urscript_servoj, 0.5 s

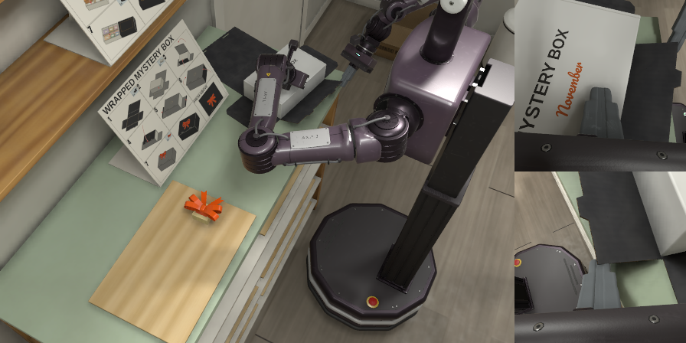R joints 74 97 -101 137 -37 8 -128, 325 -186 925, 20 63 -75, 95 -31 -1, 0. L joints 81 36 -87 107 -50 7 -110, 443 -67 990, 0 -68 -74, -100 1 -1, 0. Torso joints 742. Base. Camera -49 1029 2192, 29 -49 -82, -86 -51 0
servoj([1.2986, 1.6893, -1.7682, 2.3890, -0.6424, 0.1396, -2.2343]) # right
rq_move(255) # right
servoj([1.4095, 0.6321, -1.5102, 1.8750, -0.8752, 0.1172, -1.9204]) # left
rq_move(255) # left
set_torso([0.742])
set_base([0.000, 0.000, 0.0000])

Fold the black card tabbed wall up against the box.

servoj([1.3637, 1.6070, -1.6607, 2.2973, -0.7381, 0.2245, -2.1427]) # right
rq_move(254) # right
servoj([1.4058, 0.6268, -1.5153, 1.8720, -0.8756, 0.1150, -1.9212]) # left
set_base([0.000, 0.000, 0.0004])
